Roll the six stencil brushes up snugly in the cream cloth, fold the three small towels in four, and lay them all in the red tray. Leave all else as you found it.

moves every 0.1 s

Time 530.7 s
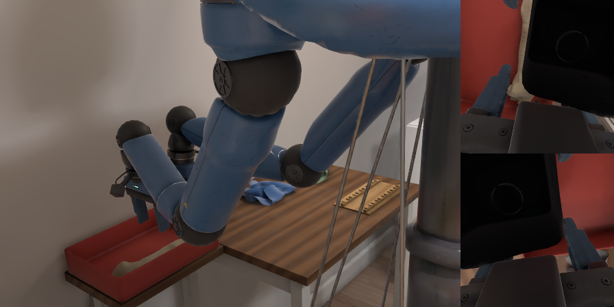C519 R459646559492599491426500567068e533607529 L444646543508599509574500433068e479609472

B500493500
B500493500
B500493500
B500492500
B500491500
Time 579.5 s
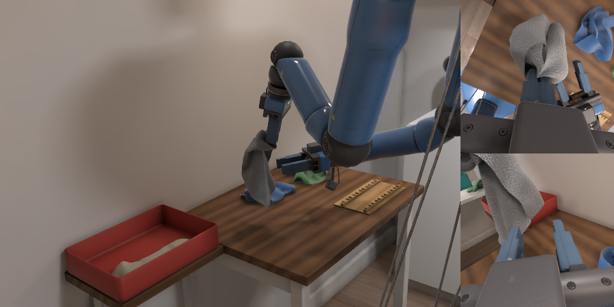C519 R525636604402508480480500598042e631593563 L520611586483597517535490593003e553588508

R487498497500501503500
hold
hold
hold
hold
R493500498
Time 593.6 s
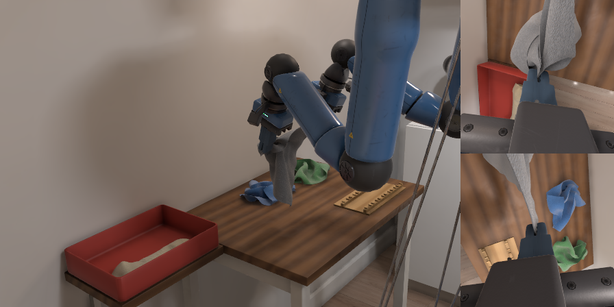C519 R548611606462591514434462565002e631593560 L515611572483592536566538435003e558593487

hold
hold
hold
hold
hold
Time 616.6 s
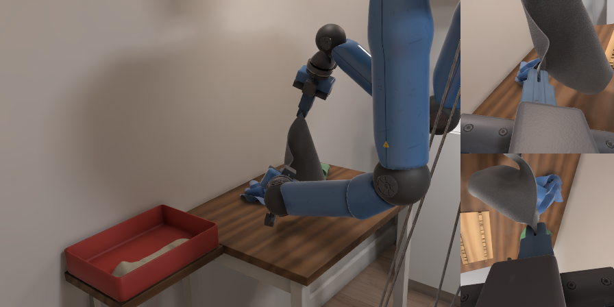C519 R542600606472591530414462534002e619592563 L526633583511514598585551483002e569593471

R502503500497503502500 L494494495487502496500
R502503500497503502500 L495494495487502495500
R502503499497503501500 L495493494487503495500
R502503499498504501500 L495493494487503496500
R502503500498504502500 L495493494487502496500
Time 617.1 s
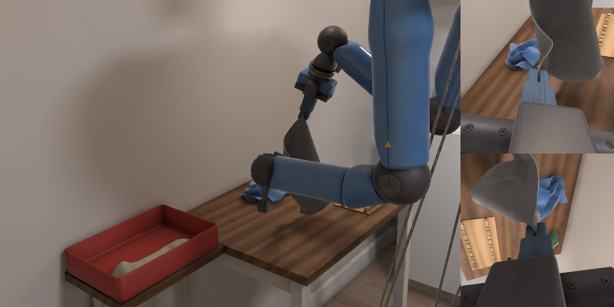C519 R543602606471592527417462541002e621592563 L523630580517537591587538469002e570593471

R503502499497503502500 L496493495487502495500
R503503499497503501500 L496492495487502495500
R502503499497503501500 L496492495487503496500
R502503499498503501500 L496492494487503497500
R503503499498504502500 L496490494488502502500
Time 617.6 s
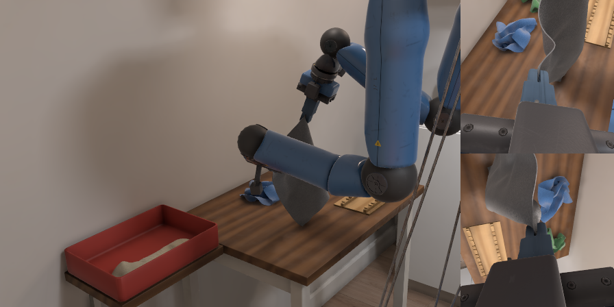C519 R545604605470592524421462549002e623592562 L521625576524558578588521457002e565594476

R503503499497504502500 L497489495490502508500
R504503499497503502500 L497489496491503511500
R505503499497503502500 L497489496491503511500
R504504499497504502500 L497488495490502511500
R503504499498504502500 L497488495490502511500
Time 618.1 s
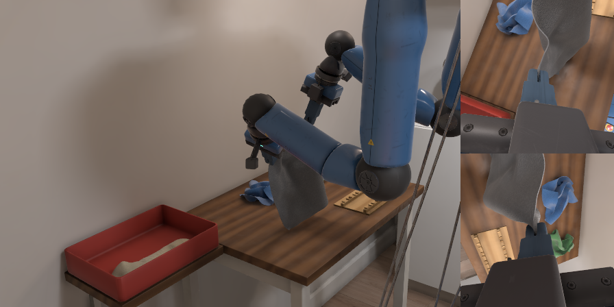C519 R547606605468592521427462556002e626593561 L519619573513575565580530449002e563594478

R504504499498504501500 L497488496491503511500
R504503499497504501500 L497487496491503511500
R504503499497504502500 L497487495491503511500
R504503499497503502500 L497487495491503511500
R504504499497504502500 L497486495490503512500
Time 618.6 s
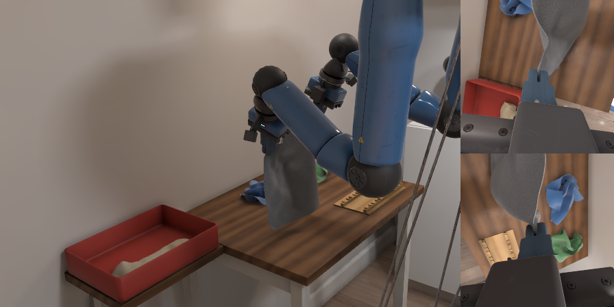C519 R549608604467592519431463562002e629593560 L517612571500586552572536440002e560594481

R504503499498504502500 L498487496491502511500
R503502499 L499492498495501506500
L500497499498501502500
hold
hold
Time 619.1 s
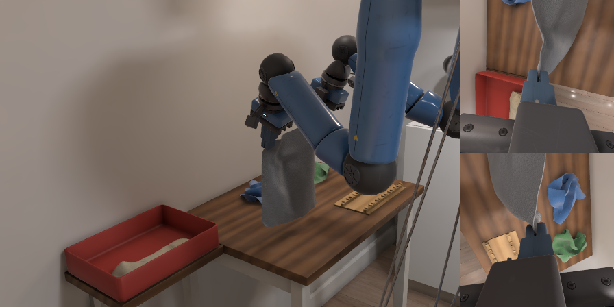C519 R550609604466592519434463565002e631594559 L516609570492589544566538435002e559594484

hold
R501500501 L499500499
R502500502 L498501498
R503499503 L497501497
R503499503 L497500497
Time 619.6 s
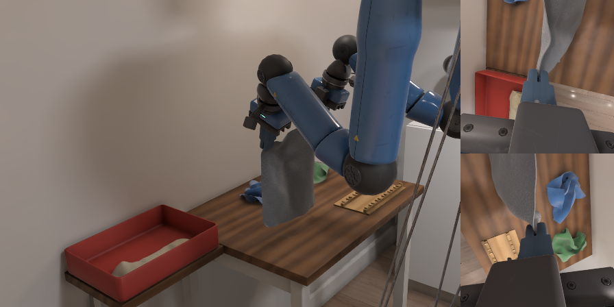C519 R550609605466592519434463565002e631594559 L516609569492589544566538435002e559594484

R503500502 L497499497
R503500502 L497500498
R503499503 L498500498
R503500503 L498500497
R503500503 L497500497
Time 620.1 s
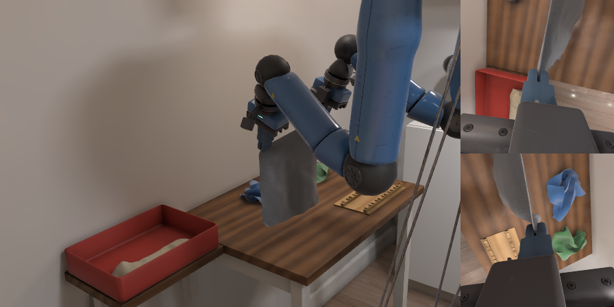C519 R552609606466592518434463565002e632594559 L514609568492589544566538435002e559594484

R502500503 L497500497
R502499502
R500500500 L500500500
R500500499
hold
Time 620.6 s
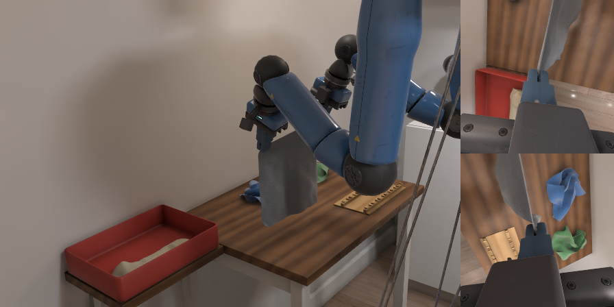C519 R552609607466592519434463565002e632594559 L514609568493589544566538435002e559594484

hold
hold
hold
hold
hold
hold
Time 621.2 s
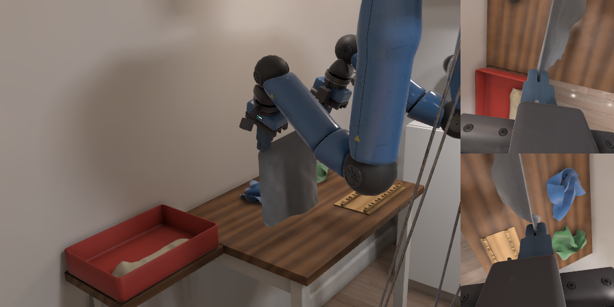C519 R552609607466592519434463565002e632594559 L514609568493589544566538435002e559594484

hold
R500499500
hold
hold
R500500491 L501500490
R500501481 L501501480
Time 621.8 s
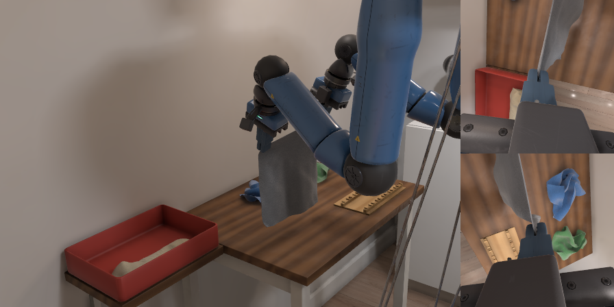C519 R552609606466592519434463565002e632594559 L514609567493589544566538435002e559594482

R501502477501499500500 L501501476
R500501478 L501501476500499501500
R500501479 L502502478
R500502480500499500500 L502502479500499500500
R500503481 L501502480
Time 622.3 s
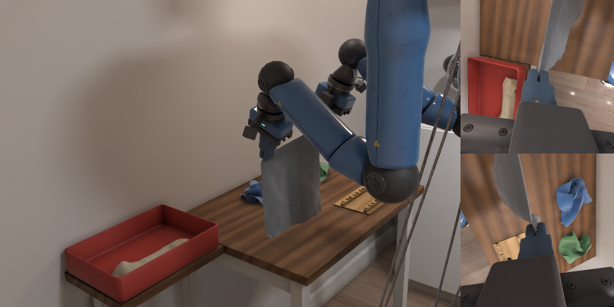C519 R552610593466592519433462564002e637594555 L515610553492589545567538436002e566594474

R501503482500499501500 L501502481501499501500
R501502481 L502502481
R502502481501500500500 L503502481
R502502483501500500500 L503502482
R501502484500499500500 L503503483500499500500
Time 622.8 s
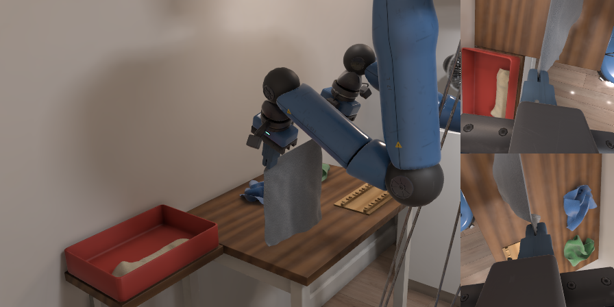C519 R553611584465592520433461563002e642594554 L516611544491589546567539437002e574592467

R502503485500499500500 L503503484
R503503485 L503503485
R503503486501499501500 L504502485500499501500
R504503487 L505502486501499501500
R506503489 L505503489
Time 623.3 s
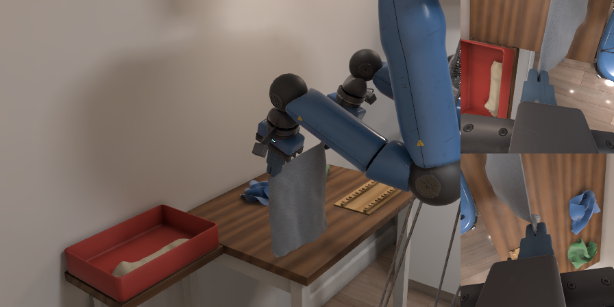C519 R554613575464591521432459561002e647593554 L518613535489588546568540439002e583590462

R506503492 L506504492
R506504494 L507504493
R507504494 L506504494501500501500
R506504494501500501500 L505505495
R504505496 L504505496
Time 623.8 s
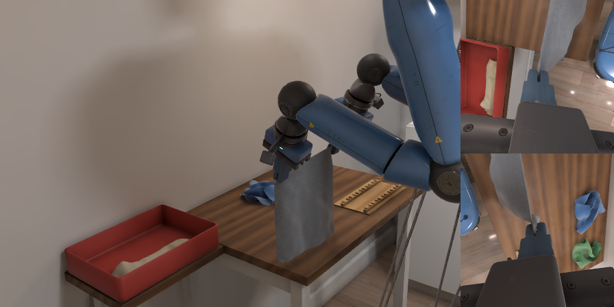C519 R557615572464591521432459561002e653593554 L521615531489587547568542439002e590587459

R501506499 L501506499
R498507502 L497507502
R495508505 L495507504
R494509506 L494508506
R492511508 L492511508
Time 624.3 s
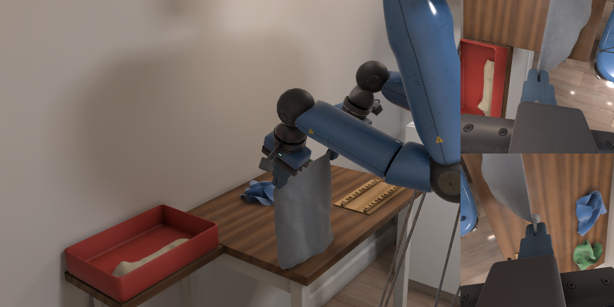C519 R556620573463591521432458561002e653593554 L520619532489587547568542439002e589588459

R490512510 L490513510
R488513511 L489514511
R488515512 L488515512
R488516512 L487515512
R487515512 L487515512
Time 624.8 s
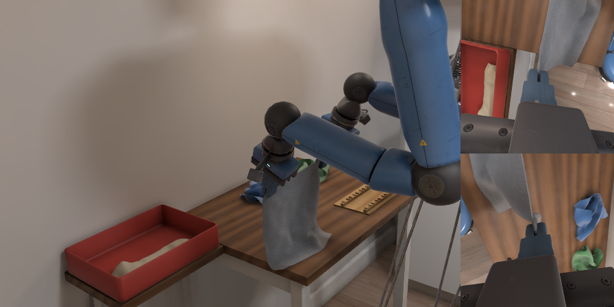C519 R550627578463591521432458561002e648593554 L514626538489587547568542439002e582590463

R487515513 L487515512
R488515512 L488515511
R490514511 L489514511
R490513510 L490513510
R490513510 L490513509
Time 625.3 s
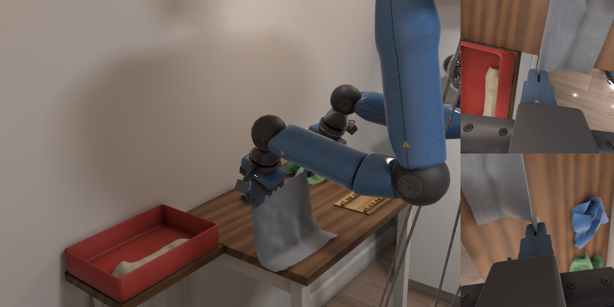C519 R544635585463591521432458561002e642594554 L507635544489587547568542439002e576592467

R490513510 L490513509
R490512509 L490513509
R491512509 L490512510
R491512509 L491512509
R491513509 L491512509
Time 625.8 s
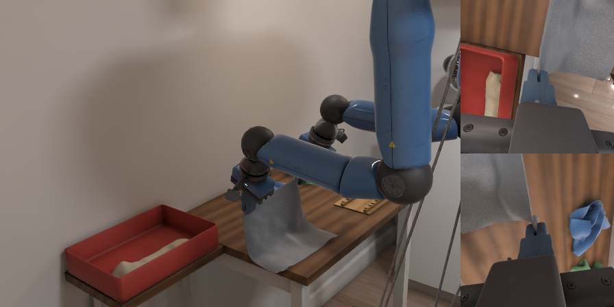C519 R538643591463591521432458561002e636594556 L501643550489587547568542439002e570593472

R491512509 L491513508
R492511509 L491511508
R495507505 L495507505
hold
hold
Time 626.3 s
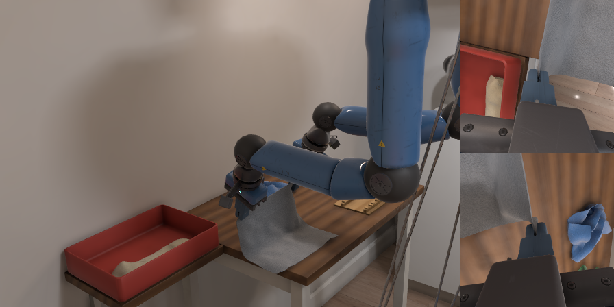C519 R534648594463591521432458561002e632594557 L498648554489587547568542439002e566594475

hold
hold
hold
R506503496502500502500 L504503497501500503500
R512507492504501504500 L509507494502500506500
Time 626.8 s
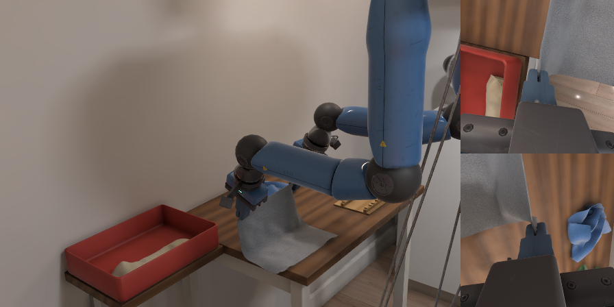C519 R535648593463590522433457560002e634594556 L499648553487587547567543439002e568594474

R514508490505502505500 L512508492502500507500
R514507490504502505500 L513508491502499507500
R514509490504501505500 L512509491503499507500
R513510490505501505500 L511510491503500507500
R512512489505501505500 L511512490503500506500
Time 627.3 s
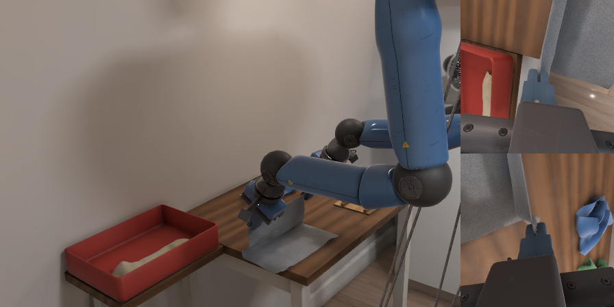C519 R543653588455584531439446558002e647593553 L505653548476582551561554442002e577592464

R512515488504500505500 L512515489504500505500
R513516488504500505500 L513516488505500505500
R513515488505500505500 L512516487505500505500
R512516488505500505500 L512516488505500505500
R511516489504500505500 L511515489505500505500
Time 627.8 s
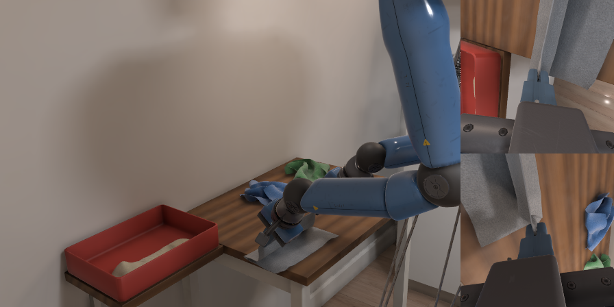C519 R549661582449577538444437553002e656592554 L511661542469576557556563447002e585589457

R510514491503500504500 L510514490503500504500
R509513492502500502500 L508513491502499502500
R508513493502500501500 L508513493502500502500
R507512493502500502500 L507512493502500502500
R507511493 L506511493
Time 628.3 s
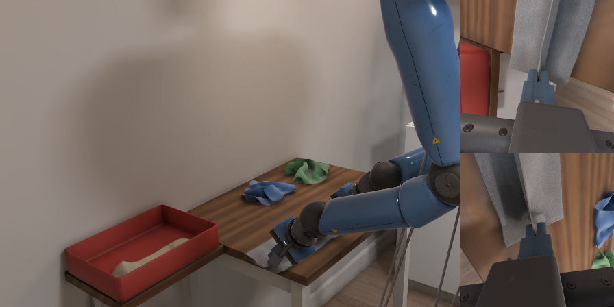C519 R554669577445572542447431550002e658591557 L516669538465571561552569450002e588587455

R506510494501500501500 L505510494501500501500
R503506497501500501500 L504507497501500501500
R501502499 L501502499
hold
hold
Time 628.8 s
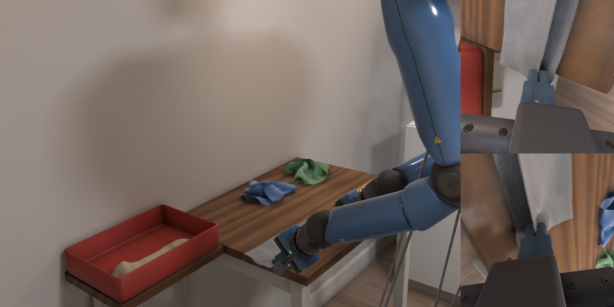C519 R556672575443570543449429549002e658591558 L518672536464569562552571451002e589587455

R499499501500500500510 L499499501500500500510
R498498502 L498498502
R497497503 L498497502
R498497502500500500516 L498497502500500500516
R499497501 L499497501
